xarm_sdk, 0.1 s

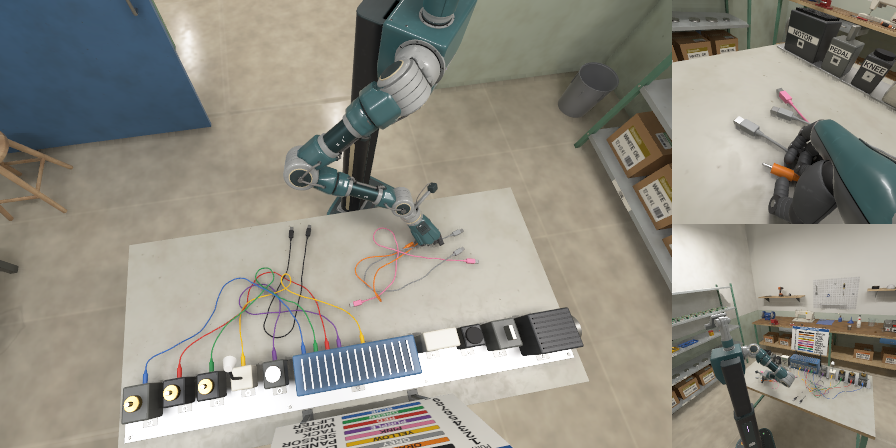R 299 -221 1, 18 36 -91, 89 -45 0, 8, tips 17 30 106, 18 64 107, 6 43 74, -10 40 65, -21 39 59. Base. Camera 224 -774 1142, -19 34 -92, 87 50 1
arm.set_servo_cartesian([298.7, -220.8, 1.3, 179.7, -23.9, 63.6])
arm.set_gripper_position(75)
arm.move_thumb(17.0, 30.4, 105.7)
arm.move_index(17.6, 64.3, 107.1)
arm.move_middle(6.5, 43.3, 73.6)
arm.move_ring(-9.9, 40.4, 65.4)
arm.move_little(-21.3, 38.9, 59.2)
base.move(0.0, 0.0, 0.0)

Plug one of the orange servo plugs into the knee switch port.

arm.set_servo_cartesian([298.6, -220.7, -4.7, 179.7, -23.9, 63.6])
arm.set_gripper_position(93)
arm.move_thumb(17.0, 28.5, 106.7)
arm.move_index(17.6, 64.8, 108.1)
arm.move_middle(5.7, 43.3, 74.1)
arm.move_ring(-10.6, 40.4, 65.9)
arm.move_little(-21.3, 38.7, 58.7)
base.move(0.1, 0.1, 0.0)
